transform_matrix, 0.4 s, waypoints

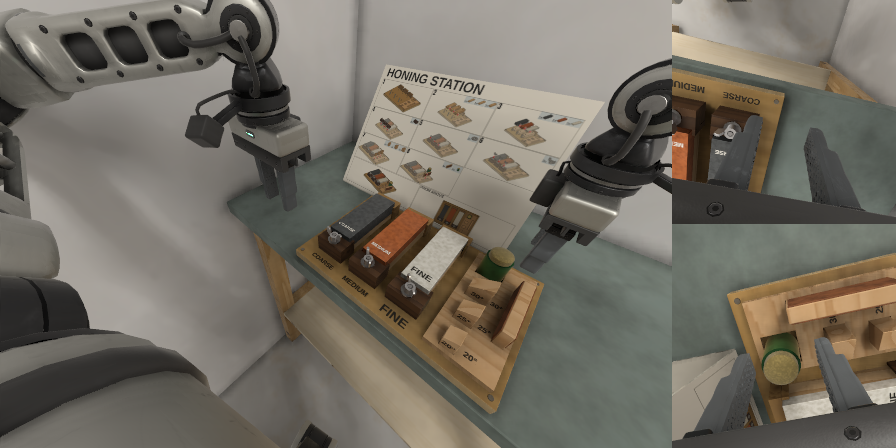R 461 -102 116, 1 0 -100, -97 25 -1, 50. L 344 269 159, 0 -1 -100, 25 97 -1, 36. Base. Head 29 43. Camera 112 41 390, 64 35 -68, 49 -87 0
right matrix: -0.247 -0.969 0.007 0.461 -0.969 0.247 -0.004 -0.102 0.002 -0.008 -1.000 0.116; gripper: 0.050
left matrix: -0.969 0.246 0.005 0.344 0.246 0.969 -0.007 0.269 -0.007 -0.006 -1.000 0.159; gripper: 0.036
base: 0.000 0.000 0.000
head: 0.506 0.750

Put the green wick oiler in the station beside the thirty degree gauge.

right matrix: -0.241 -0.970 0.004 0.414 -0.970 0.241 -0.001 -0.171 0.000 -0.004 -1.000 0.164
left matrix: -0.969 0.247 0.016 0.319 0.247 0.969 -0.005 0.302 -0.017 -0.001 -1.000 0.171
head: 0.497 0.751
